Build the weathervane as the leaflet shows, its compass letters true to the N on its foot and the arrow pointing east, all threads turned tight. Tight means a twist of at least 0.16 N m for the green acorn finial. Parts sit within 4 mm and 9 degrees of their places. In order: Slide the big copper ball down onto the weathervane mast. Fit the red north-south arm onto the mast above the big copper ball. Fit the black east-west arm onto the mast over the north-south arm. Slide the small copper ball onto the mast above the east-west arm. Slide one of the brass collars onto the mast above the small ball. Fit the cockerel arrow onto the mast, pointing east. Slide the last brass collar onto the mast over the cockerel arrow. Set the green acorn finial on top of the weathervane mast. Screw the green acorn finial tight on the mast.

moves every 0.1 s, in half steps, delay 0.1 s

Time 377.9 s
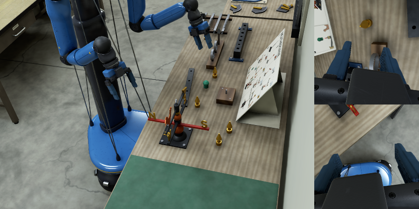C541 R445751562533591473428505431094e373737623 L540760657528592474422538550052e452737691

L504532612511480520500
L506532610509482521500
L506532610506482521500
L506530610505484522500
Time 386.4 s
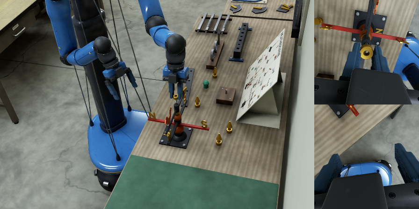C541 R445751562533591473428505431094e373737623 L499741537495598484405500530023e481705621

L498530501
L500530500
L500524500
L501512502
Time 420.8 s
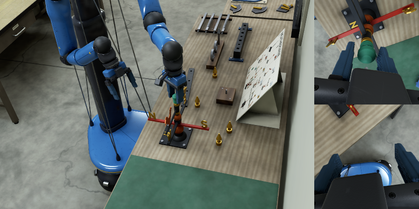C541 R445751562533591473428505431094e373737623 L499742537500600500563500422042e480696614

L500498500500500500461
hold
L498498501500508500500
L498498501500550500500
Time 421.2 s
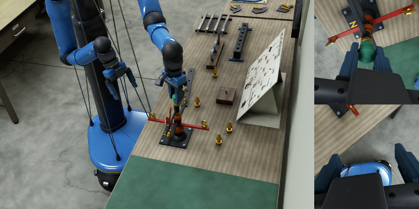C541 R445751562533591473428505431094e373737623 L499742537500600500563500422029e480696614

L498500501500594500500
L500500503500616500500
L500500503500618500500
L500500500500618500500
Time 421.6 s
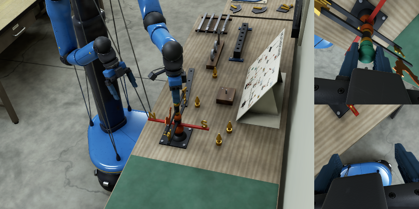C541 R445751562533591473428505431094e373737623 L499742537500600500499500400029e480696614

L500500500500620500500
L500500500500620500500
L500500500500618500500
L500500500500618500500
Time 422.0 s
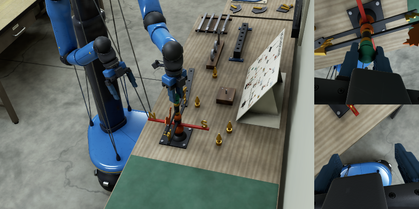C541 R445751562533591473428505431094e373737623 L499742537500600500421500439029e480696614

L500500500500620500500
L500500500500620500500
L500500500499618498500
L498500501499618498500
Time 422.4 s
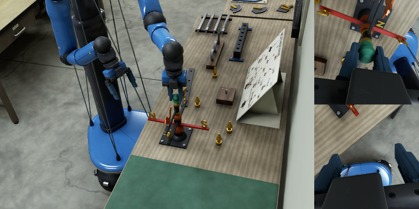C541 R445751562533591473428505431094e373737623 L499742537500600500403500524029e480696614

L498500501502620499500
L498500501500620497500
L498500501499618498500
L498500501500618500500
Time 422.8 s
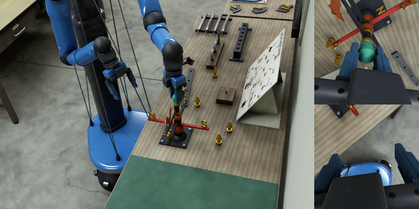C541 R445751562532591473428505431094e373737623 L499742537500600500458500591029e480696614

L498500501500620500500
L498500501500620500500
L498500501500618500500
L498500501500618500500
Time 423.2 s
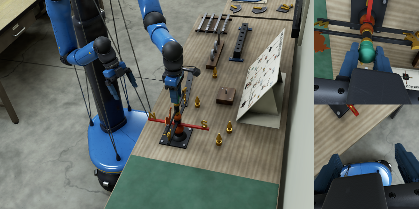C541 R445751562532591473428505431094e373737623 L499742537500600500545500589029e480696614

L498500501500612500500
L500500500500572500500
L500498500498526501500
hold
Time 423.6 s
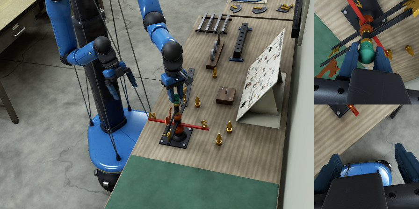C541 R445751562533591473428505431094e373737623 L499743537500600500589500546030e480696614

hold
L500500500500502500527
hold
hold
hold
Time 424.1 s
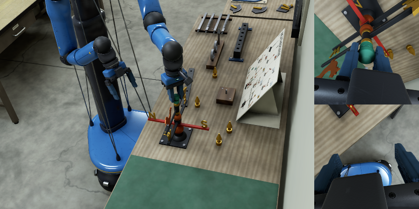C541 R445751562533591473428505431094e373737623 L499742537500600500589500545029e480696614

hold
hold
hold
L500498500
hold
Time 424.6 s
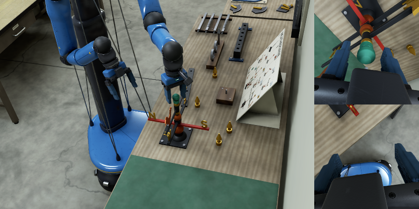C541 R445751562533591473428505431094e373737623 L499743537500600500590500545056e480696614

hold
L500494500
L497470500492500499500
L494442499484500500500
L482432504476502499500
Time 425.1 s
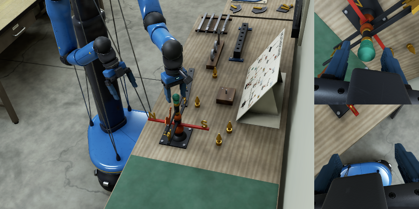C541 R445751562533591473428505431094e373737623 L499740537500600497590501544056e480697615

L469432506466502496500
L460440511462502497500
L456448512462504497500
L450454511462504497500
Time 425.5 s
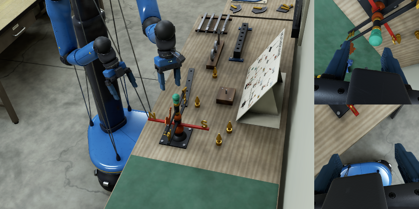C541 R445751562533591473428505431094e373737623 L493725538502597474590509542056e477707622

L446456512463506496500
L441458516463506496500
L440460517466506496500
L448468515475506497500
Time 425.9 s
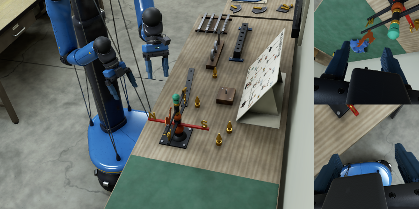C541 R445751562533591473428505431094e373737623 L482715541503585448592518534056e470718632

L460480511483504498500
L478492507492502499500
L494498502
hold
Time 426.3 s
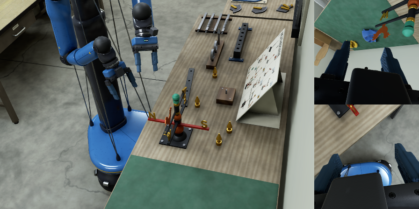C541 R445751562533591473428505431094e373737623 L473710544503577436594520529056e466722637

hold
hold
hold
hold
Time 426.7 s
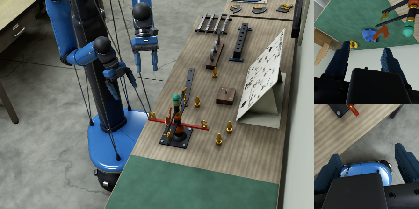C541 R445751562533591473428505431094e373737623 L473710544503577436594520529056e466722637

hold
hold
hold
hold
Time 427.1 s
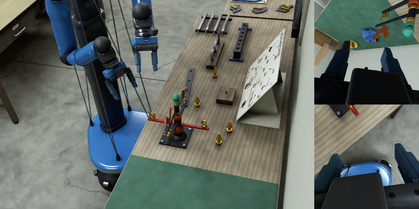C541 R445751562533591473428505431094e373737623 L473710544503577436594520529056e466722637

hold
hold
hold
hold
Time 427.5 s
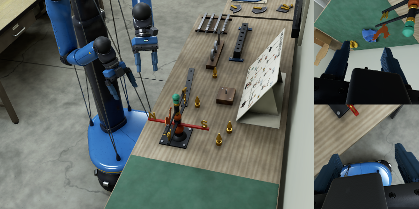C541 R445751562533591473428505431094e373737623 L473710544503577436594520529056e466722637

done
